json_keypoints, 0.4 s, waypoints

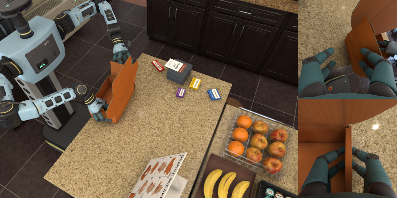R 565 -103 899, 57 3 -82, 12 -99 4, 3, tips 19 -10 129, 19 10 131, -19 9 128, -19 -11 127. L 493 200 976, 56 -52 -65, -19 -84 50, 61, tips 19 38 131, 19 -39 131, -19 -38 131, -19 38 131. Base. Camera 1046 -546 1883, -28 53 -80, 89 46 -1
{"right": {"points": [496.8, -107.6, 997.5, 563.8, -91.9, 898.5, 566.7, -115.1, 899.5], "thumb": [18.9, -9.5, 129.3], "index": [18.6, 10.0, 130.5], "middle": [-18.6, 9.4, 127.6], "ring": [-18.6, -11.1, 127.1]}, "left": {"points": [426.8, 262.2, 1053.9, 485.6, 166.0, 996.3, 501.3, 234.0, 955.5], "thumb": [19.0, 38.3, 131.0], "index": [18.6, -38.7, 131.3], "middle": [-18.6, -38.4, 131.0], "ring": [-18.6, 38.4, 131.0]}, "base": [0.0, 0.0, 0.000]}

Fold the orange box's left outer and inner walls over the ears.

{"right": {"points": [494.1, -107.4, 987.6, 565.0, -93.2, 891.3, 567.4, -113.1, 892.2], "thumb": [18.7, 4.9, 122.5], "index": [18.6, -14.8, 117.2], "middle": [-18.6, -4.7, 120.6], "ring": [-18.6, 0.1, 121.9]}, "left": {"points": [466.3, 174.5, 1050.0, 535.2, 90.2, 984.9, 529.2, 159.4, 940.9], "thumb": [18.3, 39.1, 131.0], "index": [18.6, -39.4, 131.5], "middle": [-18.6, -38.7, 131.0], "ring": [-18.6, 38.8, 131.0]}}
